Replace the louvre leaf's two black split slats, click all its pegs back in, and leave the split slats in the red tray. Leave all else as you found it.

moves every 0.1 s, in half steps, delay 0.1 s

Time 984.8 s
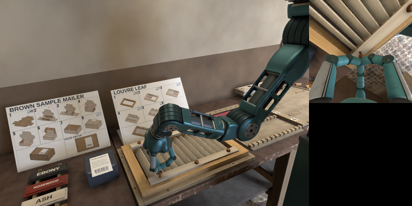C522 R494617385500600500560500420000t500492636i507504637m493504636e565579389

R500526497
R500528500
R499526502
R500528503t500505497i492495494m508495494
R499530502t500509495i487492490m513492490
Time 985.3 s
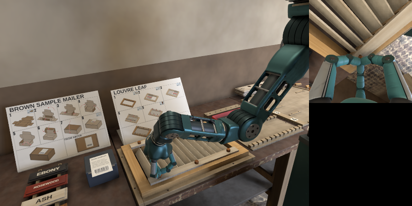C522 R494623385499600500560500420000t500492635i507504636m493504636e566580389

R500530500t500510494i485491489m515491489
R500526500t500509494
R500522500
Ri485491489
Rt500509494
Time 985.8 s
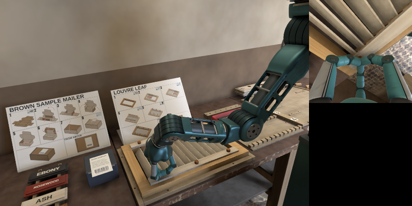C522 R494625385499600500560501420000t500493635i506504635m494503635e566581389

hold
Ri484491489m515491489
Rt500506497i489494494m511494494
Rt500503498i492495496m507496496
R500516500t500496501i500500499m500500499
R500506500t500484502i513508502m486508502
R500490500t500477504i522513503m477513503
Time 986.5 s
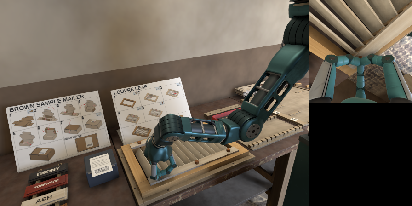C522 R494625385499600500560500420000t500491634i507504635m494504635e566581389

R499470502t500478503i524514503m478513503
R499450504t500486501
R498438509t500495500i506503500m495503500
R495434512i501500500
R493436515
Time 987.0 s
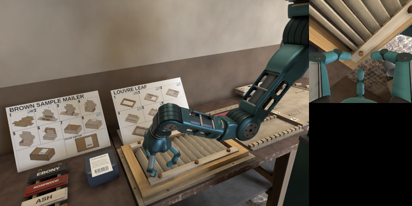C522 R493615386499600500560500420053t500466638i530518638m471517638e565579389

R493438518t500501500i498499500m501500500
R493438518
R492438519
R493438518
R494446516
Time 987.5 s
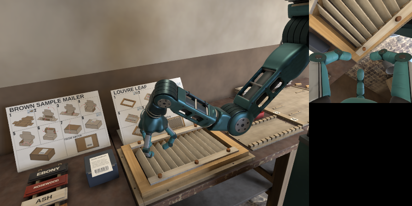C522 R491599391499600500560500420050t500467638i529517638m471517638e559574390

R496456515
R497468510
R498480506
R499490502
hold
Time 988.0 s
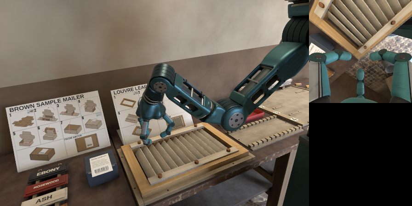C522 R490590393499600500560500420050t500467638i529516638m471517638e554570390

hold
hold
hold
hold
hold
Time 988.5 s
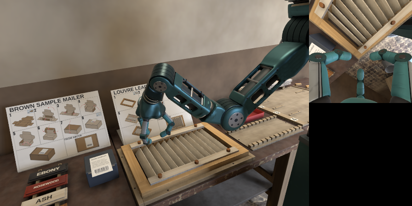C522 R490589393500600500560500420050t500467638i529516638m471517638e554570390

hold
hold
hold
hold
hold
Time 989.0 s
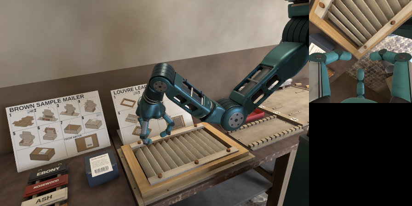C522 R490589393500600500560500420050t500467638i529516638m471517638e554570390

done
